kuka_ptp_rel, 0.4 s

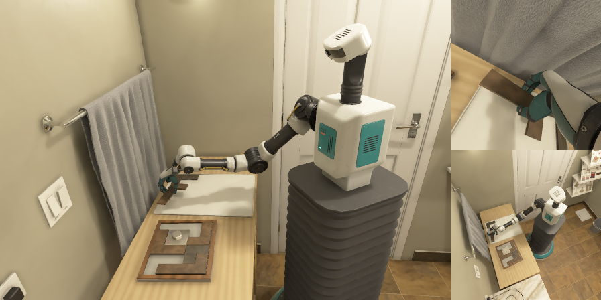R joints 29 25 71 5 -68 30, 563 -488 64, 0 0 -100, 81 -59 0, 37, tips 15 22 124, 24 74 125, 6 75 126, -9 41 57, -21 41 52. Torso joints 395. Base. Camera 699 723 861, -30 -84 -45, -93 36 -6

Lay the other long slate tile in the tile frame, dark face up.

PTP_REL {A1 3.14, A2 -13.59, A3 -1.18, A4 -25.32, A5 -13.45, A6 26.59}
GRIP(22.4)
SET_ring({ring_x -0.4, ring_y 0.8, ring_z -1.0})
SET_little({little_x -0.3, little_y 0.9, little_z -0.8})
